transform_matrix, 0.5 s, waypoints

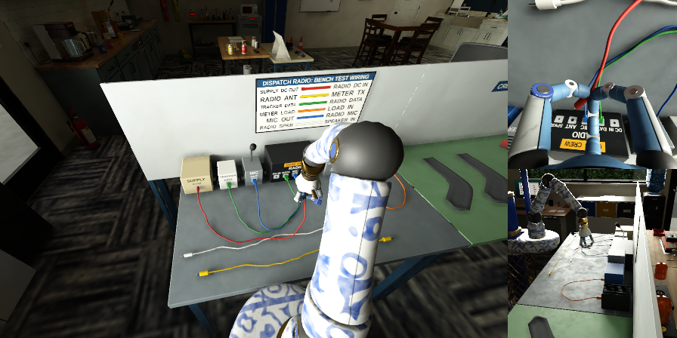R 513 -157 84, 14 -8 -99, 50 86 0, 2, tips 0 -13 132, 4 3 132, -7 5 131. Base. Head -10 42. Camera 22 136 721, 73 -13 -67, -17 -99 0
matrix: -0.854 0.503 0.136 0.513 0.496 0.864 -0.081 -0.157 -0.158 -0.002 -0.987 0.084; gripper: 0.002; thumb: 0.000 -0.013 0.132; index: 0.004 0.003 0.132; middle: -0.007 0.005 0.131
base: 0.000 0.000 0.000
head: -0.173 0.734

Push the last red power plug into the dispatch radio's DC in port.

matrix: -0.966 -0.060 0.251 0.605 -0.064 0.998 -0.005 -0.088 -0.250 -0.021 -0.968 0.065; gripper: 0.000; thumb: 0.000 -0.005 0.127; index: -0.007 -0.004 0.123; middle: 0.002 -0.001 0.124
